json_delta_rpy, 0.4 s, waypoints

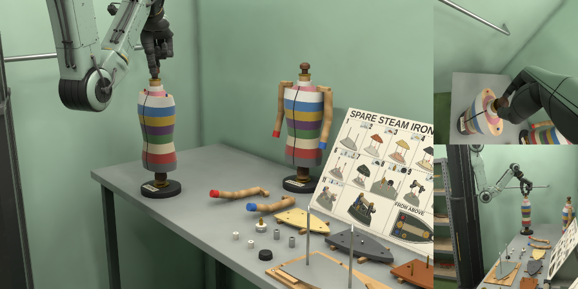R 323 335 376, 1 -1 -100, 40 92 0, 13, tips 19 32 149, 21 76 150, 8 54 85, -14 50 75. Base. Camera 43 -1259 598, 27 93 -27, 96 -28 -2

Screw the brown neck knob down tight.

{"arm": {"position": {"x": -1.0, "y": -0.3, "z": 0.4}, "rotation": {"roll": -0.1, "pitch": 0.0, "yaw": 0.0}, "grip": 0.17, "thumb": {"thumb_x": -7.5, "thumb_y": -3.3, "thumb_z": 0.1}, "index": {"index_x": 7.6, "index_y": 3.2, "index_z": 0.1}, "middle": {"middle_x": 0.0, "middle_y": -0.1, "middle_z": -0.4}, "ring": {"ring_x": 0.0, "ring_y": 0.0, "ring_z": 0.1}}}
